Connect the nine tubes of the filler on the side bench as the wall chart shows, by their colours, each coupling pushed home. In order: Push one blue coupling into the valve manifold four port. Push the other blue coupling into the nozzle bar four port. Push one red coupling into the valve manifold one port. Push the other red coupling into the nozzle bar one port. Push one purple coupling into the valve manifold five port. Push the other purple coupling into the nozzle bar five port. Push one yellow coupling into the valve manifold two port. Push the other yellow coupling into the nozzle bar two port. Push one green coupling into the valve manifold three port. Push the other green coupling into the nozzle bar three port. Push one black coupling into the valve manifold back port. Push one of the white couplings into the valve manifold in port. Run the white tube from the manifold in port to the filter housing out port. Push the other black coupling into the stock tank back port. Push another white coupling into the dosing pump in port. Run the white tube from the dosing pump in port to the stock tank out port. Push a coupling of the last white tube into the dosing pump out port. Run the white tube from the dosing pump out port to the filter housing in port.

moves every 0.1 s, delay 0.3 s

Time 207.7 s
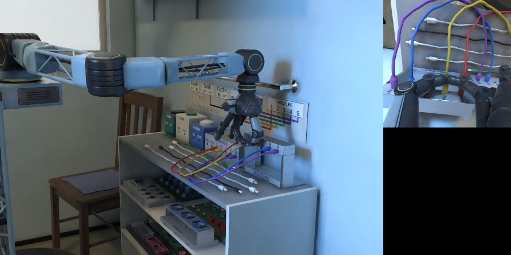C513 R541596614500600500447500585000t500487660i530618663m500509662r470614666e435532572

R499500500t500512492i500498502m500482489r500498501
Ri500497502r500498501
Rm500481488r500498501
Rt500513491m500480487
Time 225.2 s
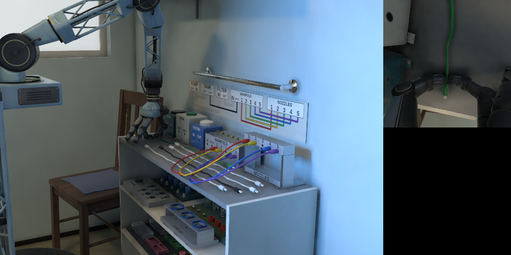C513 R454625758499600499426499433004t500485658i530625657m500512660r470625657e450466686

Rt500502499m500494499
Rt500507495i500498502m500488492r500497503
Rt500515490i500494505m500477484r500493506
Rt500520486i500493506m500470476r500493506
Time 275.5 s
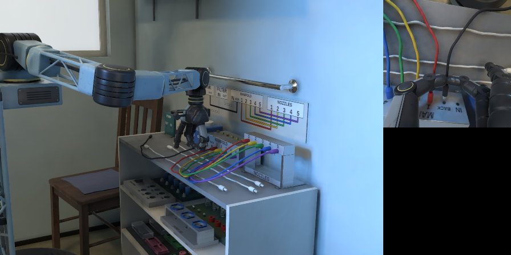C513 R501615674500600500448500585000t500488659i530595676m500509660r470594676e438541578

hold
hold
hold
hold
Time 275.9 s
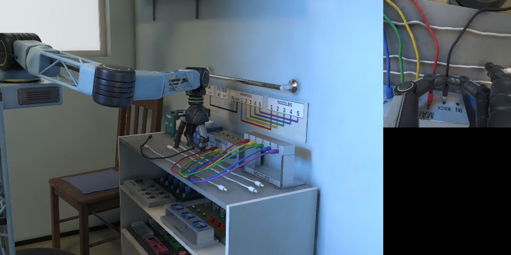C513 R501615674500600500448500585000t500488659i530595676m500509660r470594676e438541578

hold
hold
hold
hold
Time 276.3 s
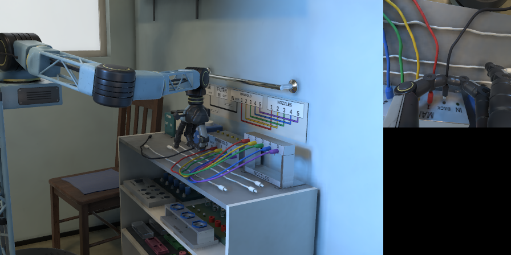C513 R501615674500600500448500585000t500488659i530595676m500509660r470594676e438541578

hold
hold
hold
R501499501
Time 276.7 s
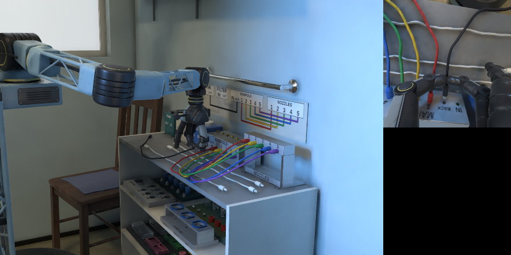C513 R501615674500600500448500585000t500488659i530595676m500509660r470594676e438541578

R503499502
R504500503
R504501503
R504500503
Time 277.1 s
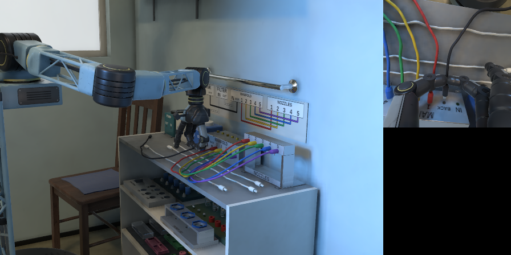C513 R501615675500600500448500585000t500488659i530595676m500509660r470594676e439541578

R504500502
R504500502
R503500502
R503501502
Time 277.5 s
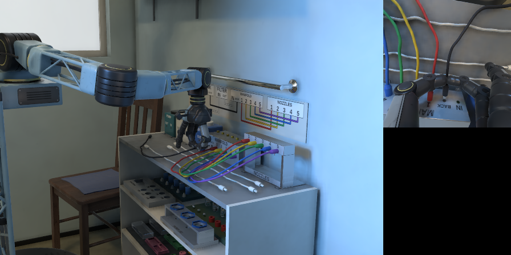C513 R503615676499600500448500585000t500488659i530595676m500509660r470594676e440541580

R502502502
R502502502
R502502502
R502502501
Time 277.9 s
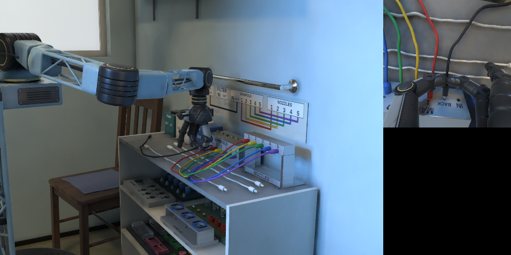C513 R504615676500600500448500585000t500488659i530595676m500509660r470594676e441541581

R502502501
R502502502
R502501502
R503499502
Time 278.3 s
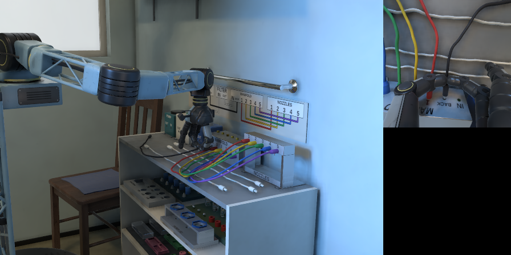C513 R505616677499600500448500585000t500488659i530595676m500509660r470594676e441541582

R503498502
R503497502
R504497502
R505497503
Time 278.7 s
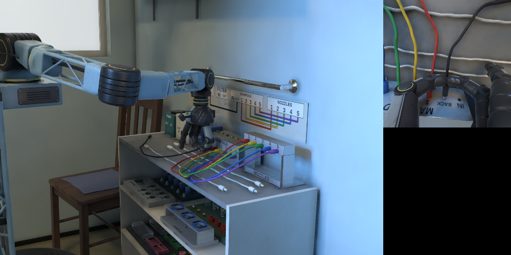C513 R506617677500600500448500585000t500488659i530595676m500509660r470594676e442541583

R506498504
R506498504
R506498504
R507499504
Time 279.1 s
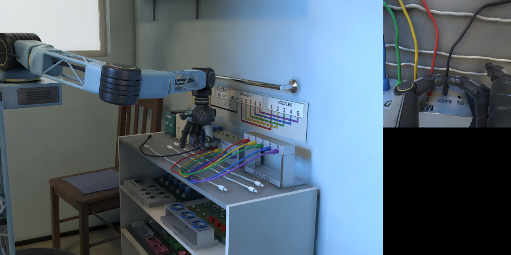C513 R507616678500600500448500585000t500488659i530595676m500509660r470594676e443541583

R508499505
R509498505
R508498505e504502507
R509498506t500518487m500473480r500501500
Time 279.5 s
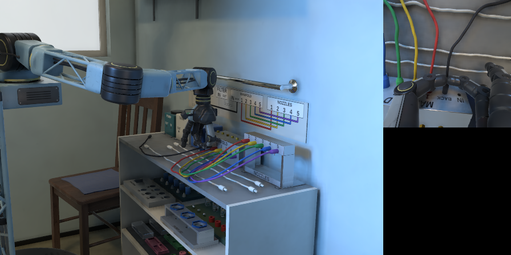C513 R508615679499600500448500585000t500488659i530595676m500509660r470594676e443540585

R509498506t500516489i500502499m500475483r500503499
R500501500500500500500t500514490i500504498m500479486r500504498
R500500500t500512492i500507497m500482489r500506497
Rt500511493i500508496m500484490r500508496
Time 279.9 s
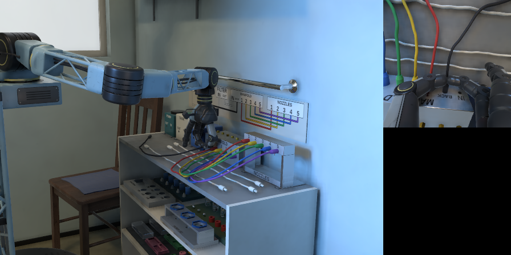C513 R510615680499600500448500585000t500488659i530595676m500509661r470594676e444541586

Ri500507496m500483490r500507496
Rt500512492i500505497m500482489r500505497
Rm500482488r500503498
R503499502t500513491m500481487
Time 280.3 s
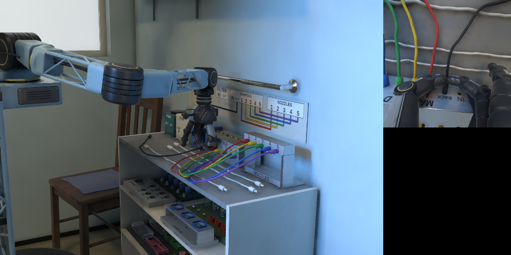C513 R509615679499600499448500585000t500487660i530601673m500509661r470601673e444541585

R500499500501499499500m500480487r500501500
R497499499t500514491
R498499499500500500500t500514490i500499500m500479486r500499501
Rt500515490m500478485r500498501
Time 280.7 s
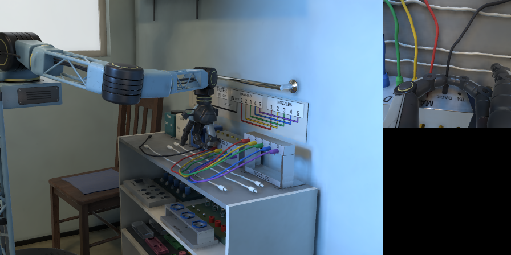C513 R509615679499600499448500585000t500487660i530606671m500509661r470606670e444541585

R500499500i500499501r500498501
Rt500515489i500499501m500477484r500498501
hold
Rt500511491i500503498m500483488r500503498
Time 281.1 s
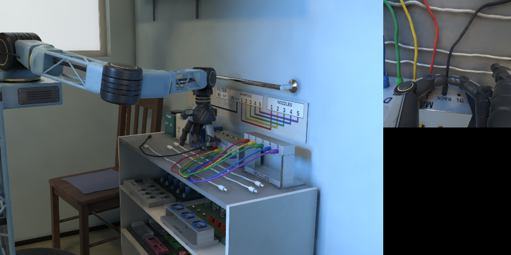C513 R508615679500600500447500585000t500488660i530605671m500509661r470606671e443541584

Rt500501496i500513491m500496495r500513492
Rt500494498i500516489m500507498r500516489
Rt500493499i500514489m500509500r500515488
Rt500493500i500510492m500510501r500509492
Rt500496500m500505501
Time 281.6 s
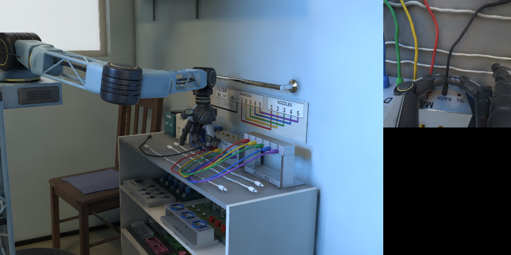C513 R508615679500600500447500585000t500487659i530609669m500509661r470609669e443541584

Rt500499500i500503498m500501500
R499498500
R498488499
R495476498
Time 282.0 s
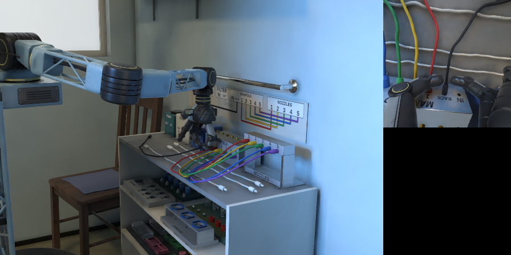C513 R508615679500600500447500585015t500480658i530625657m500518660r470624657e443540584

R482470494500497500500e493487487
R468471490500492500500e487489480
R456479492500484500500e483491476
R449489497500476501500e484494479
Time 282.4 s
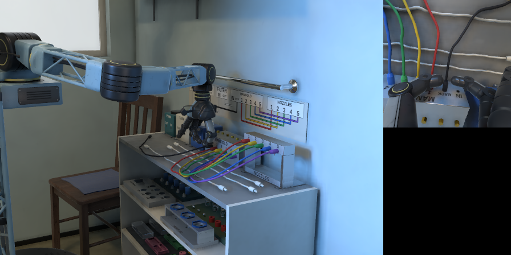C513 R507610678500600500447500585015t500480658i530625657m500518660r470624657e443537583

R449496501500472501500e486497483
R452498504500471501500e490497488
R458499508500470501500e496496496
R465500512499470501500e501499501
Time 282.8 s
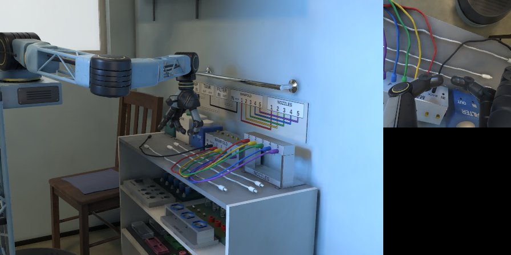C513 R489601676501600500429501571015t500480658i530625657m500518660r470624657e436533573

R474501515499470501500e506497506
R481502517500470502500e509497510
R485502517500471502500e510499512
R486504518500471501500e511500514
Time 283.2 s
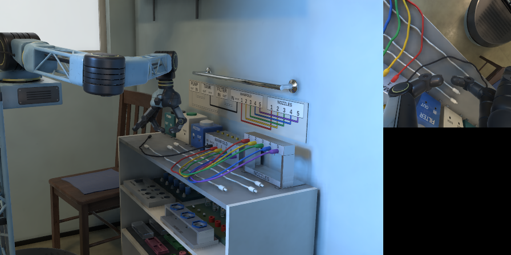C513 R471600679501600500406501533015t500480658i530625657m500518660r470624657e433532570

R487506519500470501500e511501513
R487509520500471501500e512503516
R486520523500477501500e513510519
R487530526500484501500e514517523
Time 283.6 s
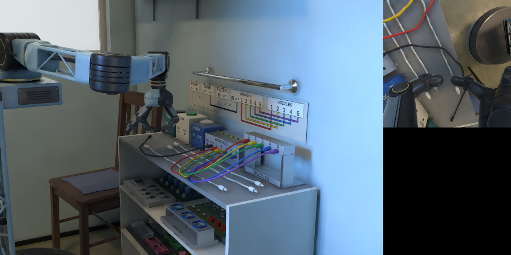C513 R464601687500600500401500488015t500480658i530625657m500518660r470624657e437531575

R492531520500492501500e510518518
R497526511e504516509
R499515504
hold
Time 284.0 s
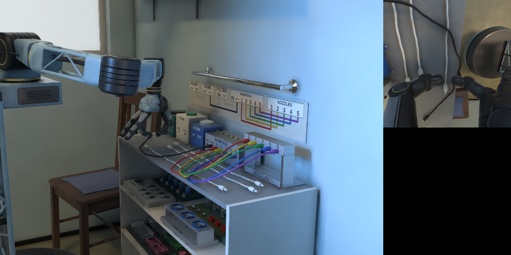C513 R458609697498600499411498454015t500480658i530625657m500518660r470624657e443535583

R499500500
hold
R499500501
R496502507500499499500
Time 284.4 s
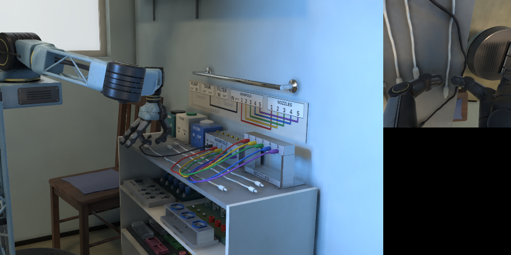C513 R458617700498600499412498452015t500480658i530625657m500518660r470624657e445539586

R491504513
R490508515500499500500
R491512514500499500500e506510513
R494513509e503511509
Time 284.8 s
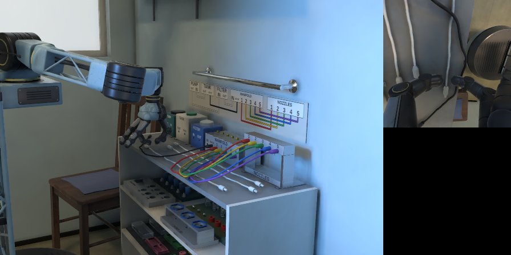C513 R457617701499600499412498452015t500480658i530625657m500518660r470624657e445539587

R497512505e501509505
R499510502
R499508501t500502500m500499500
Rt500505500m500495500
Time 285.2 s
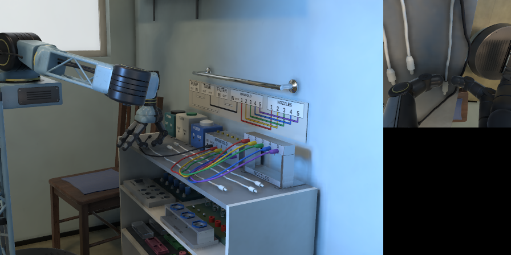C513 R453622707499600499413498451015t500480658i530625657m500518660r470624657e448543593

R500501500t500505500
Rt500504500m500495500
Rt500504500m500495500
Rm500495500
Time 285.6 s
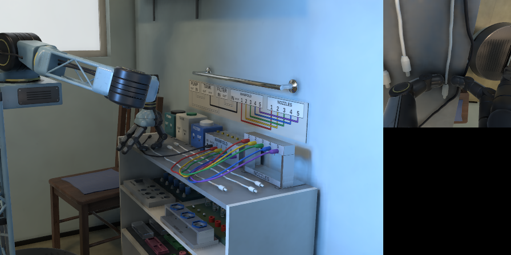C513 R453625707499600499413498451012t500482658i530625657m500517660r470624657e448545593

Rt500504500m500495500
Rt500504500m500494500
Rt500504500m500499499
Rt500505499
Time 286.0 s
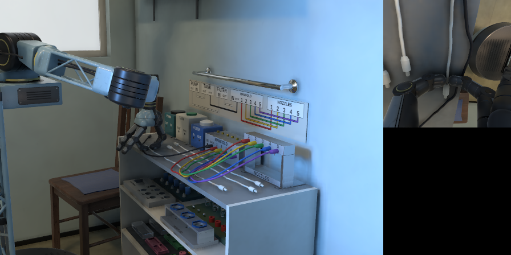C513 R453625707499600499413498451003t500486658i530625657m500513661r470624657e448545593

Rt500502498m500494497
Rt500508494i500497503m500482490r500496503
Rt500514489i500493506m500472482r500494505
Rt500517487i500491508m500470478r500492506
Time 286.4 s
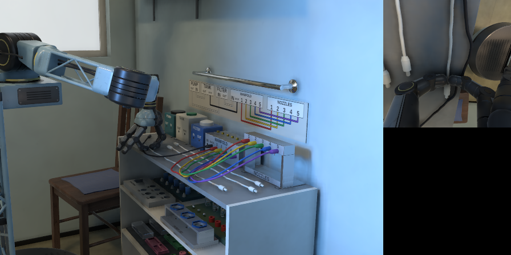C513 R453625707499600499413498451001t500489659i530625657m500513661r470624657e448545593

R500499501i500492506m500473480r500492506
R500489501t500517489i500492506r500492506
R500476501t500516490i500492506m500475483r500492505e502488499
R501462505501503498500t500513492i500492505m500479487r500492505e504483502
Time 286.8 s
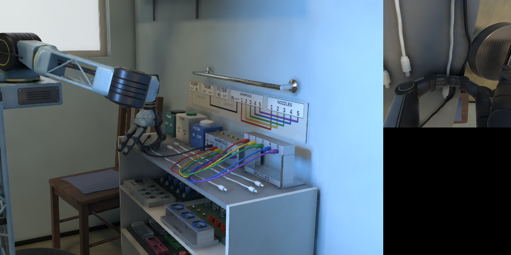C513 R453625707499600499413498451000t500490657i530619662m500508659r470619661e448545593

R502453511502508496500t500510494i500492505m500484490r500492505e506481503
R502450517504512494500m500483490r500492504e508478509
R502450520505514493500t500512492i500494503m500480487r500493504e509478511
R502450520506514493500t500514491m500477485r500494503e508478511
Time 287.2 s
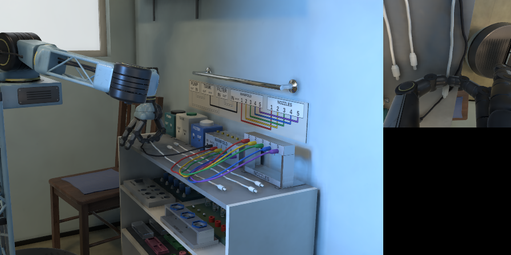C513 R453615708500600500412500452000t500491657i530609669m500508659r470609668e449540593

R501450519507512492500t500516489i500496502m500475482r500496503e506479508
R500449517508512491500t500517488i500496502m500473480r500496503e505478507
R498450517509512490500r500495503e506477508
R498450518510511490500r500496502e505478508
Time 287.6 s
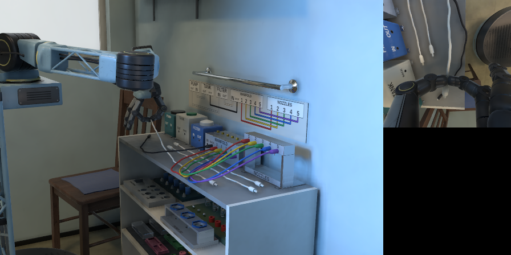C513 R454593716511599506405512471000t500490657i530601674m500508659r470600673e453530597

R498449518511511489500i500498501e505479509
R498449517512511489500
R498452517513511489500
R498451517515512489500e503482512
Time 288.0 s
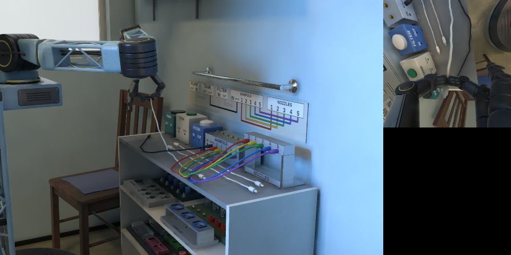C513 R455571724527595515405529491000t500491657i530598675m500508659r470595676e455521601

R498450517516512489500
R500450517517512491500
R502450517518513492500e503481514
R503453516520515493500e505489516
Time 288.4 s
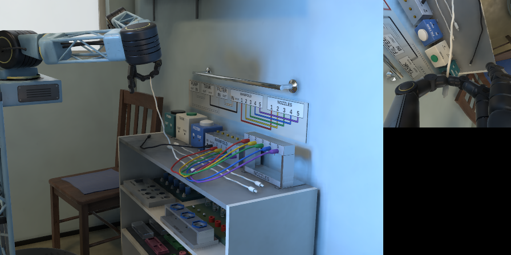C513 R455548732546585526411544515000t500491657i530597676m500508659r470594676e457511605

R503456516522515495500e505495517
R504460514523515497500
R505463513524515498500
R506463513524514499500
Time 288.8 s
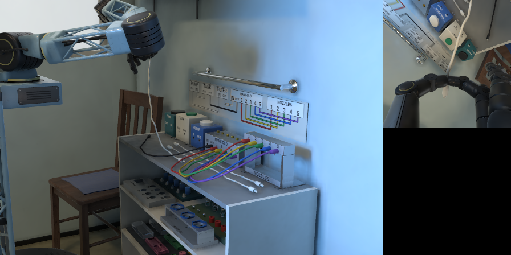C513 R456526739562570536423546544000t500491657i530596676m500508659r470594676e458504612

R507462513524513500500
R508464512519510500500
R507467511513507500500
R506470509509504500500
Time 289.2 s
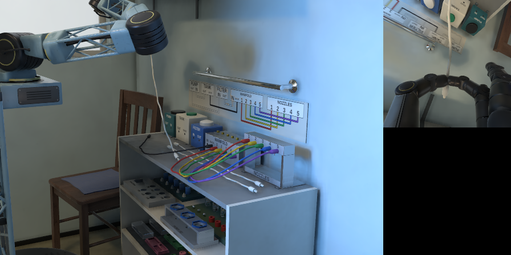C513 R458509745573554542438527573000t500491657i530596676m500508659r470594676e460503619

R506474507507503500500
R506478505505502500500t500516489i500499500m500474481
R504482505503501499500t500513492i500497501m500478486r500497501
R503485504t500510494i500497501m500483490r500496502
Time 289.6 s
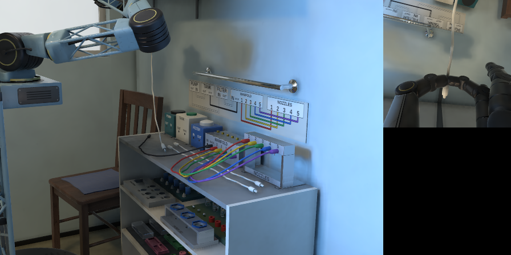C513 R461494750578545545447509584000t500491657i530596676m500508659r470594676e462501625

R502488502501500500500t500508495i500496501m500487492r500497501
R502491501i500498500r500501500
R502494501501501500500i500501500r500502499
R501496501i500502499
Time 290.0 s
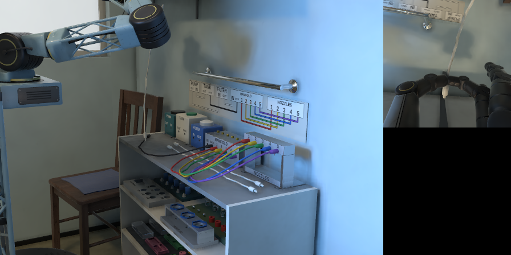C513 R463485752579542545448505586000t500490658i530594677m500508659r470592677e462498627

R500498501r500501499
Ri500501500r500501499
hold
Ri500501500r500501500
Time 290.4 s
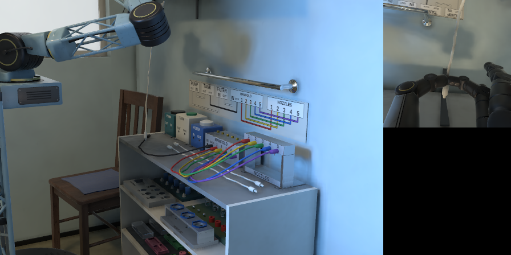C513 R464482753579542545449503586000t500490658i530593677m500508660r470593677e462496628

hold
hold
hold
hold
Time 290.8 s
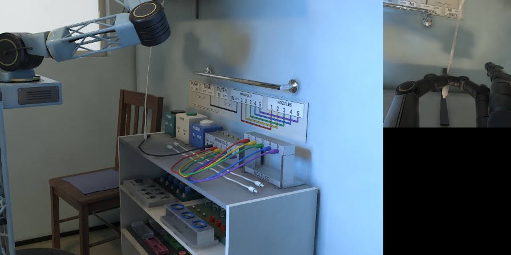C513 R464482753579542545449503586000t500490658i530595677m500508660r470594676e462496628

hold
hold
hold
hold
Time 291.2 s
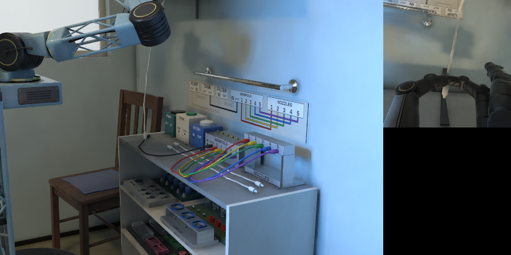C513 R464482753579542545449503586000t500490658i530595677m500508660r470594676e462496628

hold
hold
hold
R504498496
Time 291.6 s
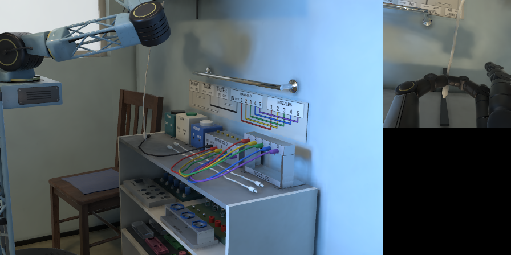C513 R464482753579542545449503586000t500490658i530595677m500508660r470594676e462496628

R509496491
R513495484
R515494480
R515496478
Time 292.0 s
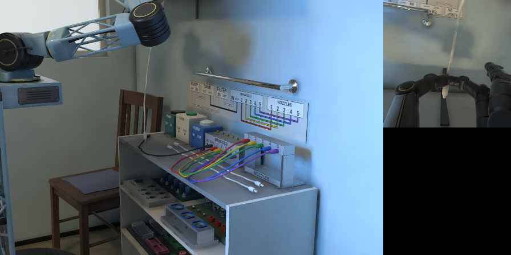C513 R464482752579542545449504586000t500490658i530595677m500508660r470594676e462496628

R513498477
R510499480e496514481
R508499484
R506500489
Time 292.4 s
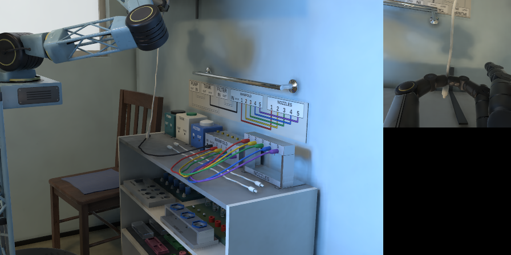C513 R470480744579542545449503586000t500490658i530595677m500508660r470594676e460500618

R504499492
R502500496
hold
hold
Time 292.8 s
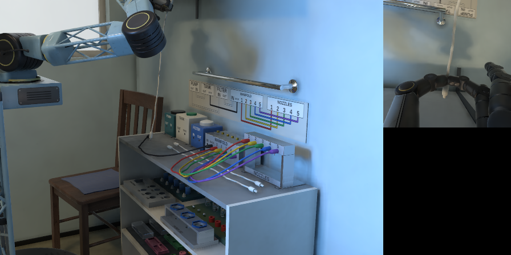C513 R474480737579542545449503586000t500490658i530595677m500508660r470594677e458505611

hold
hold
hold
hold
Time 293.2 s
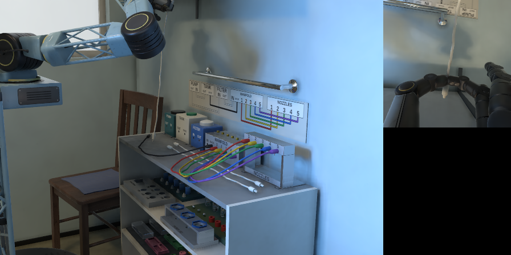C513 R475480736579542545449503586000t500490658i530595677m500508660r470594677e458505610

hold
R500499500500500501500
hold
hold
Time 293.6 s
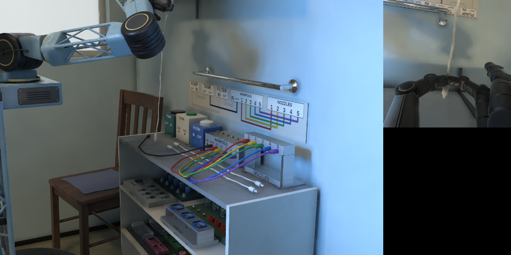C513 R475480736579542545449503586000t500490658i530595677m500508660r470594677e458505610

hold
hold
hold
hold
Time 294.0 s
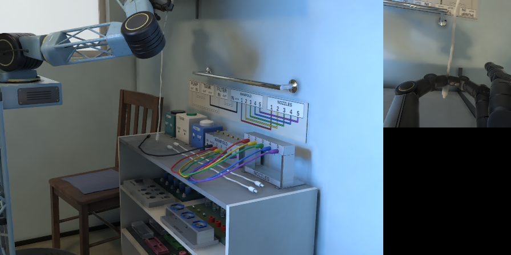C513 R475480736579542545449503586000t500490658i530595677m500508660r470594677e458505610

hold
hold
hold
hold
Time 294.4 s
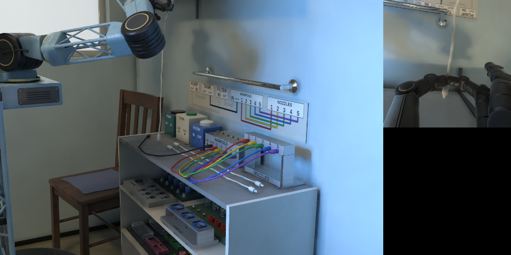C513 R475480736579542545449503586000t500490658i530595677m500508660r470594677e458505610

hold
hold
hold
hold
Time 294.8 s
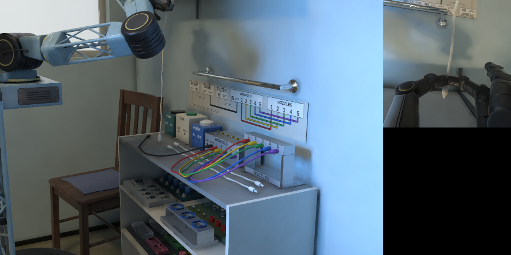C513 R475480736579542545449503586000t500490658i530595677m500508660r470594677e458505610

hold
hold
hold
hold
